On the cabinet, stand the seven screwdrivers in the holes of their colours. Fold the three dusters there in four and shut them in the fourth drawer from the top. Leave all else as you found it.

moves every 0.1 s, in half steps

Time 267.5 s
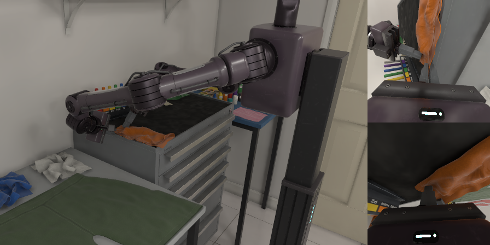C522 R450635571454584472552500415000e557588605 L441634558538550578478587455002e482564475

R516458509499500503500
R526458506497494504500
R537464500495486503500
R542476493494478506500
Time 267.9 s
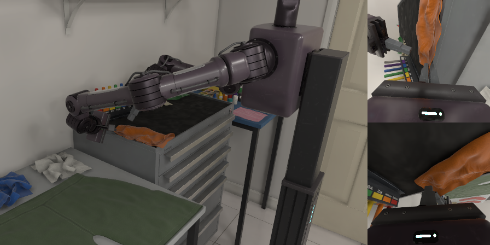C522 R456626572454582467558499419000e560590608 L442634558538550578478587455002e482563474

R545484491495474507500
R546486488492472507500
R546486488492472507500
R548486487492470507500e512502521
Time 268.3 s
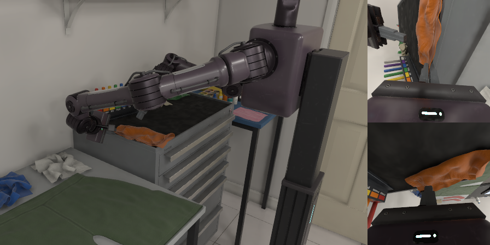C522 R466624569458578453574500433000e564594611 L441634558538550578478587455002e482563474

R550490486492472507500e514498529
R547496481494480506500e517502527
R547508474497486504500e521508521
R540520473498492501500e520510516 L504498500
